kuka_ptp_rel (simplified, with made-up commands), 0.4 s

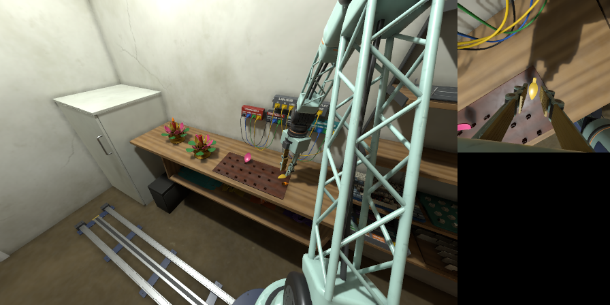R joints 34 32 119 0 29 55, 568 -358 67, 0 0 -100, -100 -3 0, 36. Torso joints 18. Base. Head -20 37. Camera 62 181 682, 75 -27 -60, -34 -94 0

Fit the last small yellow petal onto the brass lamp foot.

PTP_REL {A1 0.09, A2 1.32, A3 0.17, A4 0.00, A5 -1.47, A6 -0.09}
